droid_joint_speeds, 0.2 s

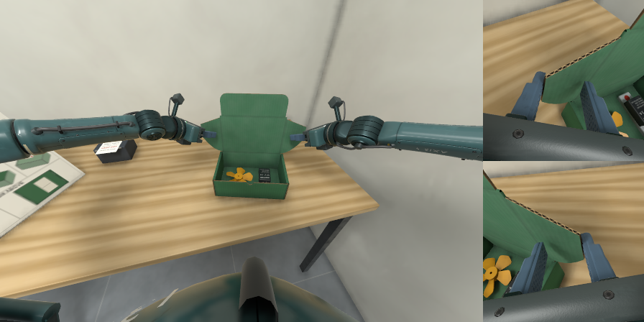R joints 106 51 -117 101 -122 19 -136, 618 -163 175, 73 47 -50, 55 -84 0, 42. L joints 99 53 -108 101 60 -23 39, 618 164 174, 73 -47 -50, -54 -84 0, 44. Torso joints 315. Base. Head 4 40. Camera 114 6 473, 76 5 -65, 7 -100 0

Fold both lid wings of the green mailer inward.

[-0.22, 0.16, 0.34, 0.34, -0.59, 0.41, 0.54, 0.86, -0.20, 0.11, 0.27, 0.35, -0.66, -0.41, 0.63, 0.86, 0.000, 0.000, 0.000, 0.00, 0.00, 0.00]
